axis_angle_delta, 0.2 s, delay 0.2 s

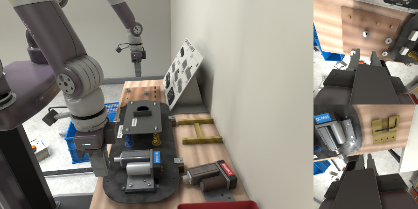R 376 -336 140, 0 0 -100, 1 -100 0, 13. L 418 364 107, 0 -1 -100, 0 -100 1, 34. Base. Camera 512 -696 497, -1 88 -48, 100 -2 -5

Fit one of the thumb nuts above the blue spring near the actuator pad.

right position: 0.1 0.0 0.0; rotation: 0.00 0.99 0.13 0.1
left position: 3.0 0.3 -3.1; rotation: 0.11 0.98 -0.18 0.1; gripper: 4.1
base: 0.0 0.0 0.0
